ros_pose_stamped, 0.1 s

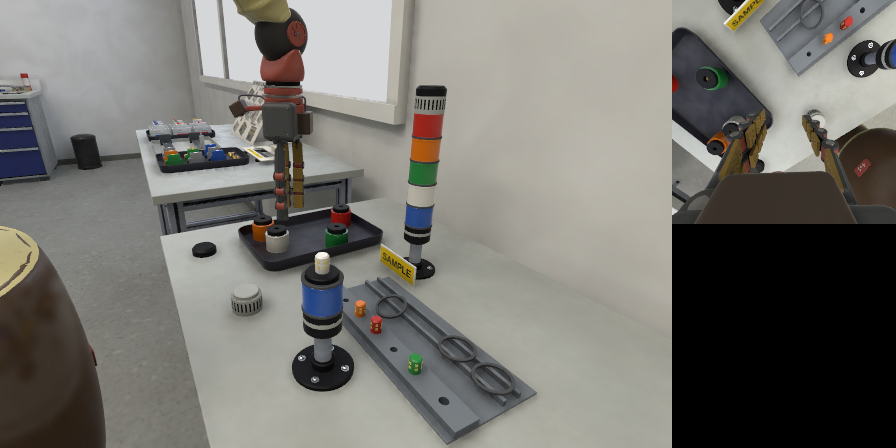R 546 -63 170, -2 0 -100, -85 -53 2, 60. Camera 93 -549 405, 71 58 -39, 63 -77 1
pose: {position: {x: 0.5463, y: -0.0628, z: 0.1697}, orientation: {x: 0.875, y: -0.483, z: -0.006, w: 0.006}}
gripper: {position: 0.0597}

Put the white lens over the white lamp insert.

pose: {position: {x: 0.5758, y: -0.0146, z: 0.1491}, orientation: {x: 0.851, y: -0.525, z: -0.004, w: 0.003}}
